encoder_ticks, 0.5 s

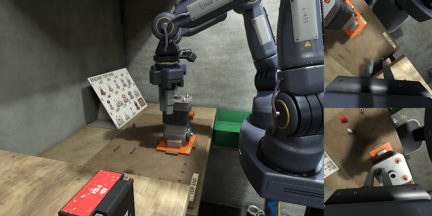R joints -40 32 -23 92 -8 65 -45, 461 -85 1035, 0 0 -100, -92 39 0, 21. L joints -70 33 -78 105 14 65 33, 406 189 1051, 1 0 -100, -70 71 -1, 26. Torso joints 529. Base. Camera 242 742 1242, 29 -91 -31, -95 -30 -1
1595,2409,1782,3094,1959,2792,1539,21,1252,2428,1155,3248,2211,2788,2422,26,529,0,0,2048

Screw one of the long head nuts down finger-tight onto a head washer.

1690,2395,1918,3093,1885,2803,1051,0,1252,2428,1155,3248,2211,2788,2422,26,529,0,0,2048
